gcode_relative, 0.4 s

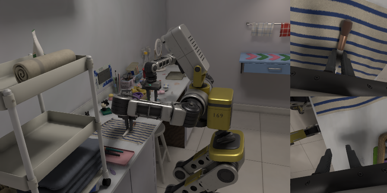R 354 -142 883, 0 0 -100, 100 -1 0, 36. L 429 60 776, 0 0 -100, -100 3 0, 13. Base. Camera -159 1219 1492, 35 -86 -37, -93 -36 -6

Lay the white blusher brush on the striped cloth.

T2 G91 G1 X0.1 Y-0.2 Z0.5 A0.2 B0.4 C0.0 S27.7
